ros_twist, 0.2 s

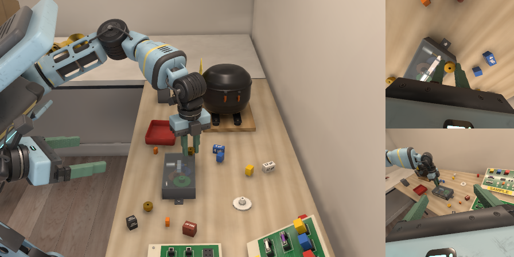R 444 -110 280, 66 69 -29, 73 -69 3, 110. L 601 240 61, 0 0 -100, 84 54 0, 24. Base. Camera 761 -724 742, -13 84 -53, 99 15 -1

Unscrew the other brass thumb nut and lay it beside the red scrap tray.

right_twist: {linear: {x: 0.000, y: 0.000, z: 0.000}, angular: {x: 0.00, y: 0.00, z: 0.00}}
right_gripper: {position: 0.110}
left_twist: {linear: {x: 0.006, y: 0.003, z: 0.001}, angular: {x: 0.01, y: 0.04, z: -0.98}}
left_gripper: {position: 0.039}
cmd_vel: {linear: {x: 0.000, y: 0.000}, angular: {z: 0.00}}
